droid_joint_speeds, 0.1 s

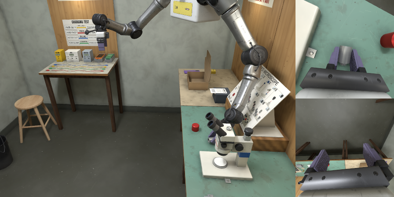R joints 35 25 -26 95 -141 114 51, 541 -253 1204, 1 0 -100, -39 -92 -1, 94. L joints -30 30 -4 61 -64 21 -102, 145 472 802, 52 -17 -84, -30 -95 0, 31. Torso joints 667. Base. Camera 836 1172 1587, -34 -80 -49, -91 41 -3

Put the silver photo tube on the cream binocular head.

[0.00, 0.00, 0.00, 0.00, 0.00, 0.00, 0.00, 0.00, 0.00, 0.00, 0.00, 0.00, 0.00, 0.00, 0.00, 1.00, 0.000, 0.000, 0.000, 0.00]
